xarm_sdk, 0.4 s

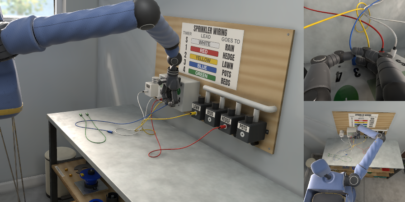R 908 -229 1067, 10 20 -98, 13 97 21, 0, tips 0 -14 159, 15 2 159, -15 13 161. Base. Camera -160 -1661 1583, 53 80 -27, 84 -54 6
arm.set_servo_cartesian([908.5, -229.4, 1067.2, 168.0, 3.9, 171.4])
arm.set_gripper_position(0)
arm.move_thumb(0.0, -13.8, 159.4)
arm.move_index(15.2, 2.0, 159.4)
arm.move_middle(-15.2, 13.4, 161.2)
base.move(0.0, 0.0, 0.0)

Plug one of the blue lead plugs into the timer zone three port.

arm.set_servo_cartesian([908.8, -228.9, 1067.2, 167.9, 3.9, 171.5])
arm.set_gripper_position(66)
arm.move_thumb(0.0, -20.9, 158.4)
arm.move_index(15.2, 19.1, 160.3)
arm.move_middle(-15.2, 19.3, 160.2)
base.move(0.0, 0.1, 0.0)
